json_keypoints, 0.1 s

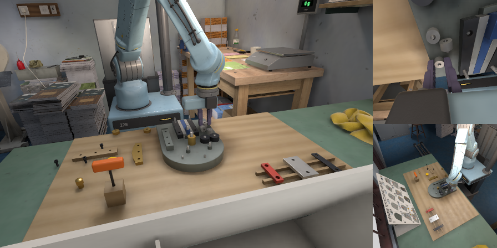R 435 240 54, 0 0 -100, 0 -100 0, 17. Camera 1021 46 349, -88 19 -44, 23 97 -4
{"arm": {"points": [435.0, 240.7, 173.9, 435.2, 258.7, 53.9, 435.1, 222.0, 54.0]}}

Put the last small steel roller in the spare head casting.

{"arm": {"points": [436.2, 240.0, 172.9, 436.4, 265.6, 52.9, 436.4, 213.7, 53.0]}}
